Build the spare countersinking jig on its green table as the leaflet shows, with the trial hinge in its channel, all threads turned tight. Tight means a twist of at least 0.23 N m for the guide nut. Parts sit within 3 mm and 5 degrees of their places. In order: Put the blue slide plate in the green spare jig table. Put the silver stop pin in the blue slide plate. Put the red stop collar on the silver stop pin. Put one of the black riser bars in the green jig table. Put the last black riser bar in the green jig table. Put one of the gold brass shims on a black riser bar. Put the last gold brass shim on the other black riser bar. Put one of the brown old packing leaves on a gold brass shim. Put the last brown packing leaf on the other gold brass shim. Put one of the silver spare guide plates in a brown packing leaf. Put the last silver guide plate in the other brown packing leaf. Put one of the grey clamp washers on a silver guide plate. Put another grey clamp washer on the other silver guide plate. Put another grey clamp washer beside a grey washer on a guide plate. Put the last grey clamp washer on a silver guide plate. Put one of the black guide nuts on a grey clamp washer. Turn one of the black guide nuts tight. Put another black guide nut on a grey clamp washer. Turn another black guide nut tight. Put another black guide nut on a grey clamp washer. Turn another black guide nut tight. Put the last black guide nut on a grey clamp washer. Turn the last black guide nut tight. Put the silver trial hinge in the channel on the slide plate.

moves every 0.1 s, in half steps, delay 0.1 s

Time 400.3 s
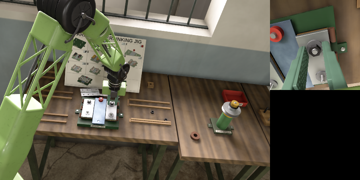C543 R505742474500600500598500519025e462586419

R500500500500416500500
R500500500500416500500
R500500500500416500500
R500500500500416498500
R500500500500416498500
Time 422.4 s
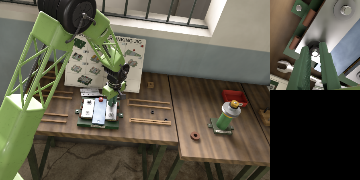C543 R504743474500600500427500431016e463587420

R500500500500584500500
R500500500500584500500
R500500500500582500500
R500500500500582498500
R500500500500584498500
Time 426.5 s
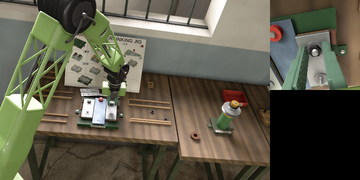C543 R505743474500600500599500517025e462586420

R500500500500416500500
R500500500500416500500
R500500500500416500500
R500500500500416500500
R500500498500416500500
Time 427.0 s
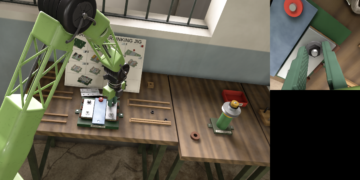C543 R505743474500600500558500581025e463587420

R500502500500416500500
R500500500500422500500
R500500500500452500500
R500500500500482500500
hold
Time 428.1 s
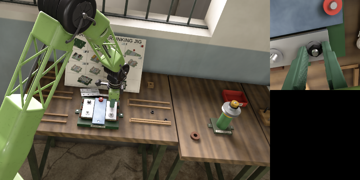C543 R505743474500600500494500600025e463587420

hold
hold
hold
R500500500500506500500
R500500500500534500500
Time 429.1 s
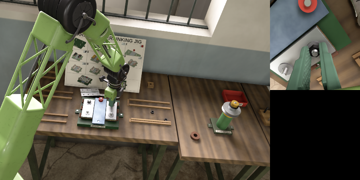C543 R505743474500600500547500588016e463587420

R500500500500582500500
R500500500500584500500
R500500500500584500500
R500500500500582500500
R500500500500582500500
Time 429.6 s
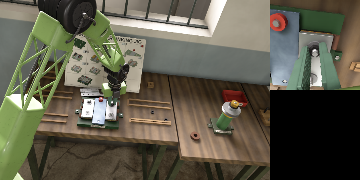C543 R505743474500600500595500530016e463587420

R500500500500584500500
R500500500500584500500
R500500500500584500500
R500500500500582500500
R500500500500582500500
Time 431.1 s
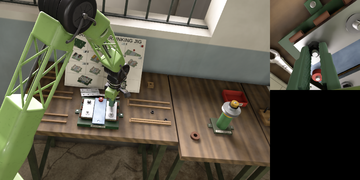C543 R505744474500600500457500410016e463587420

R500500500500558500500
R500500500500550500500
R500500500500548500500
R500500500500550500500
R500500500500548500500
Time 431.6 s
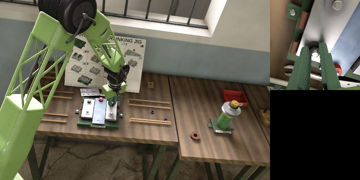C543 R505744474500600500417500444016e463587420

R500500500500534500500
hold
hold
R500500500500504500510
R500500500500504500508
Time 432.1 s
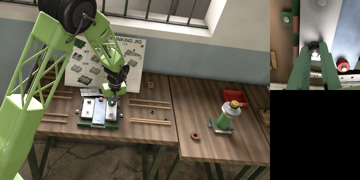C543 R505744474500600500407500463016e463587420

hold
hold
R500500500
R502486500
R506470500
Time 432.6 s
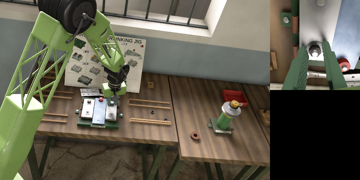C543 R505743474500600500406500465025e463587420

R522464499500486500500
R540472500500468500500
R552482499500450500500
R554486499500436500500
R558492501500428500500
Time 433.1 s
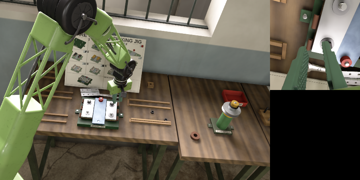C543 R512736474500600500416500446025e464585416

R560498499500426498500
R562500498500426498500
R562500498500426500500
R564500498500426500500
R564500500500426498500
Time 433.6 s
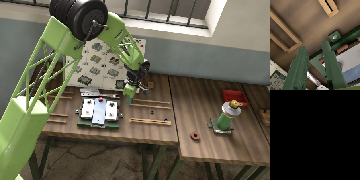C543 R528735474500600500469500405025e472589416

R562500498500426498500
R562500498500426500500
R562500498500426500500
R558502501500426500500
R554500499500424498500
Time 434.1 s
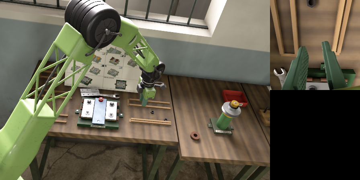C543 R545735474500600500536500407025e482594416

R548500497500422498500
R540500500500422500500
R532502500500432500500
R526500500500448498500
R516500499500468498500
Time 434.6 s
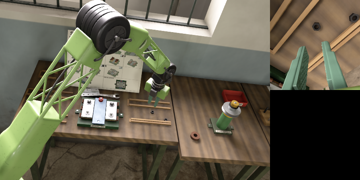C543 R557735474500600500587500451025e489598417

R506500500500486500500
hold
hold
R500504502500500500503
R502518504
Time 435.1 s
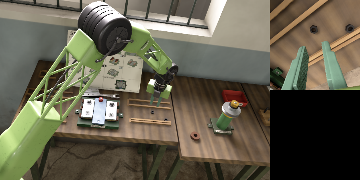C543 R559735474500600500594500465025e490598417

R502538508
R505558512
R505568512
R502562508
R500546504
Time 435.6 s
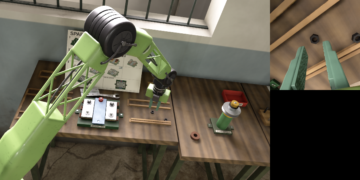C543 R560746476500600500594500465028e495604422

R500526500
R502516500
R500508500
R500504500
hold
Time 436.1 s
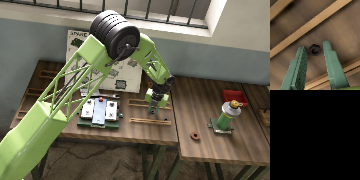C543 R560754476500600500594500465028e498608424

hold
R500500500500500500479
hold
hold
hold
hold
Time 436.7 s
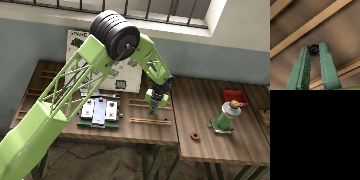C543 R560754476500600500594500465016e498608424

hold
R500492500
R500474500
R500448500
R500426500
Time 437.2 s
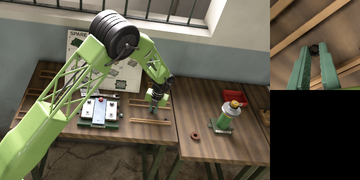C543 R560752476500600500594500465016e497607424

R486422497500492500500
R459432490500476500500
R435454486500454500500
R421476483498434500500
R415492481498424500500
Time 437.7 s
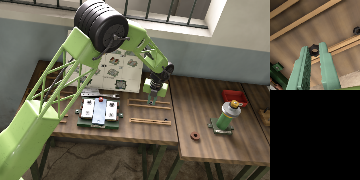C543 R552734474501600501598500482016e486596417

R411498479500420502500
R409498479500420502500
R409498481500420500500
R409500479498420500500
R409500479498418502500
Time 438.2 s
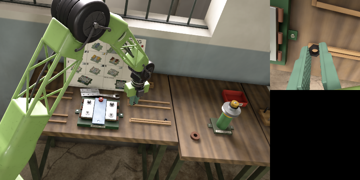C543 R529733469501600501585499552016e471587412

R409500481500418502500
R409500479500420500500
R409500479500420500500
R409500479498420502500
R411498479498420502500
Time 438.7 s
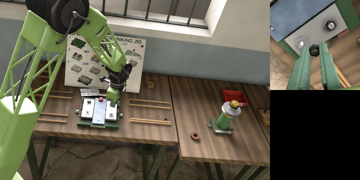C543 R504733463501600500526500596016e457580408

R413500481500420500500
R417500483500420500500
R425500482500418502500
R441500487500428502500
R457500490500444502500
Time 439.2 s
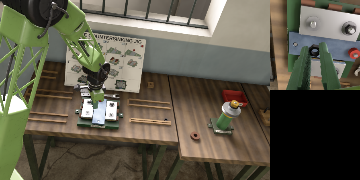C543 R482733458501600500453500588016e445574404

R476500495500466500500
R490500497500486500500
hold
hold
R502512502500500500500
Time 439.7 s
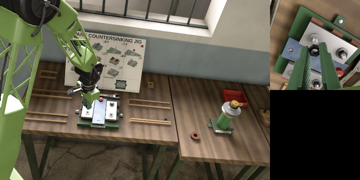C543 R475733456500600500430500572016e441573403

R502524502
R502530502
R500526500
R500518500
R500512498
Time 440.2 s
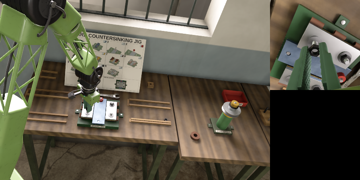C543 R476739457500600500430500572016e444576407

R500510498
R500512500
R500510500
R500508500
R500506500
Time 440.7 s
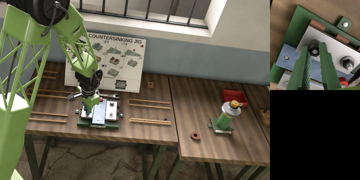C543 R476742456500600500430500572016e446577410

hold
hold
R500506500500534500500
R500506500500570500500
R500506500500584500500
R500506500500584500500
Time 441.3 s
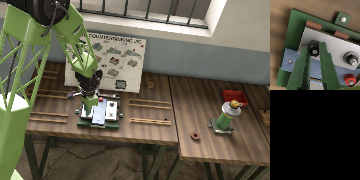C543 R476742456500600500450500587016e446577410

R500506500500584500500
R500506500500584500500
R500506500500584500500
R500506500500584500500
R500506500500584500500
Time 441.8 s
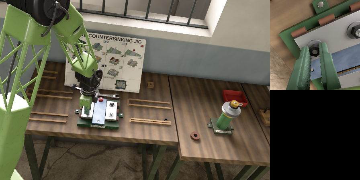C543 R476742456500600500524500597016e446577410

R500506500500584500500
R500506500500584500500
R500506502500584500500
R500506502500584500500
R500504502500584500500
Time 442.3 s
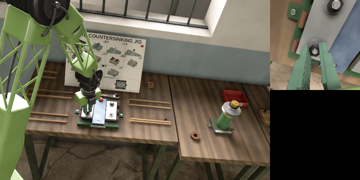C543 R476742456500600500585500553016e446577410

R500504502500586500500
R500504502500586500500
R500504502500584500500
R500504502502584500500
R500504502502584500500
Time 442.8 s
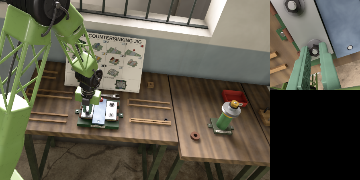C543 R476742456500600500598500478016e446577410

R500504502500584500500
R500504502500584500500
R500504502500584500500
R500504502500584500500
R502504502500584500500
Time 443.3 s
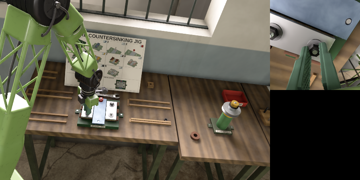C543 R476742456500600500555500417016e446577410

R502504500500586500500
R500504500500586500500
R500504500500584500500
R500504500500584500500
R502504500500584500500
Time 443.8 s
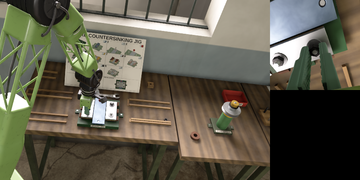C543 R476742456500600500481500402016e446577410

R502504500500584500500
R500504500500584500500
R500504500500584500500
R500504500500584500500
R502504500500584500500
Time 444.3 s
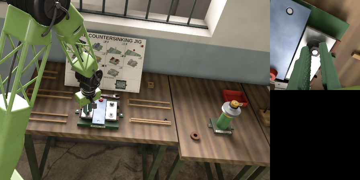C543 R476742456500600500418500443016e446577410

R502504500500584500500
R500504500500586500500
R500504500500586500500
R500504500500574500500
R500504500500542500500
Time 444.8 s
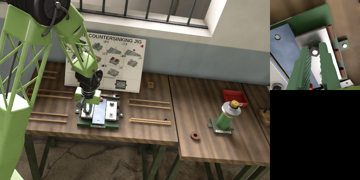C543 R476742456500600500401500517016e446577410

R500504500500514500500
hold
hold
R500504500500500500510
R500504500500500500509
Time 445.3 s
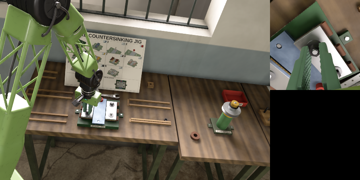C543 R476742456500600500406500535016e446577410

hold
R500498500
R500498500500490500500
R500498500500460500500
R500496500500430500500
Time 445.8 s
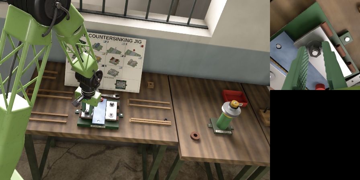C543 R476743456500600500405500532025e446577410

R500496500500418500500
R500498500500416500500
R500500500500416500500
R500500500500416500500
R500500500500416500500
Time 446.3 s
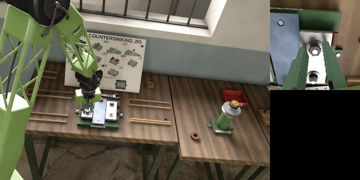C543 R476742456500600500408500462025e446577410

R500500500500416500500
R500500500500416500500
R500500500500416500500
R500500500500416500500
R500500500500418500500
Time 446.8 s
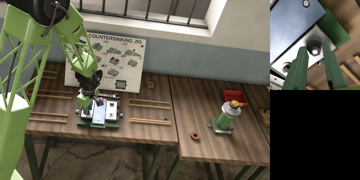C543 R476742456500600500461500408025e446577410

R500500500500418500500
R500500500500416500500
R500500500500416500500
R500500500500416500500
R500500500500416500500
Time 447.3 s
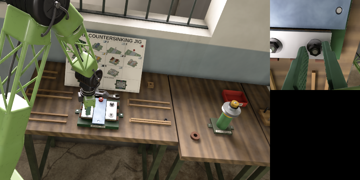C543 R476742456500600500537500407025e446577410

R500500500500416500500
R500500500500416500500
R500500500500416500500
R500500500500416500500
R500500500500416500500
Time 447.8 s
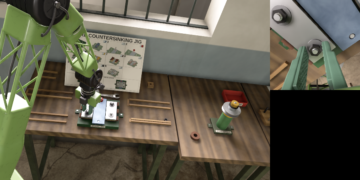C543 R476742456500600500592500460025e446577410

R500502500500416500500
R500502500500416500500
R500500500500416500500
R500498500500416500500
R500500500500418498500
